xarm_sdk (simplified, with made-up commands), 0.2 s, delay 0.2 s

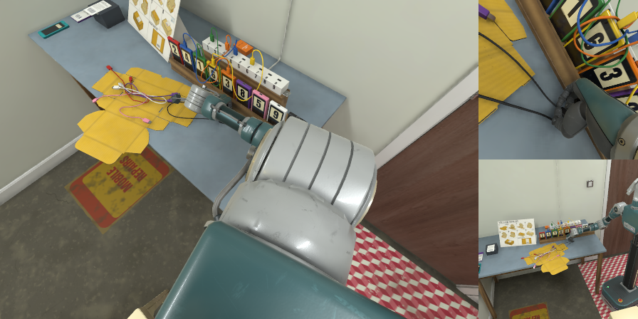R 406 -532 797, -18 -4 -98, 19 -98 0, 0, tips 17 38 106, 19 53 107, 6 43 70, -10 40 63, -21 39 57. Base. Head -63 62. Camera 81 -62 1494, 21 -42 -88, -89 -46 0
arm.set_servo_cartesian([406.0, -532.4, 796.9, 179.8, 10.3, 10.9])
arm.set_gripper_position(0)
arm.move_thumb(17.4, 38.0, 105.9)
arm.move_index(19.0, 53.1, 107.4)
arm.move_middle(6.3, 43.4, 70.4)
arm.move_ring(-9.8, 40.3, 62.5)
arm.move_little(-20.8, 39.1, 56.5)
base.move(0.0, 0.0, 0.0)
head.move(-62.9, 62.0)

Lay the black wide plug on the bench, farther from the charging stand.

arm.set_servo_cartesian([405.2, -530.9, 805.3, 180.1, 10.5, 11.0])
arm.move_thumb(18.4, 45.6, 101.9)
arm.move_index(20.0, 45.1, 103.4)
arm.move_middle(6.3, 43.4, 66.4)
arm.move_ring(-9.8, 40.3, 58.5)
arm.move_little(-20.8, 39.8, 53.0)
base.move(0.1, 0.1, 0.0)
